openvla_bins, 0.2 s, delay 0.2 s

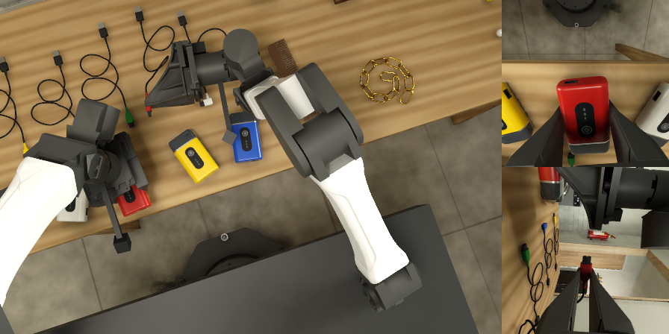R -177 -115 807, -98 19 -3, 1 -14 -99, 13. L -226 50 845, 3 9 100, -91 40 -1, 54. Camera 1670, -1 -12 -99

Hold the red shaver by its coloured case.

128 128 128 128 128 128 10 128 129 120 136 143 148 151
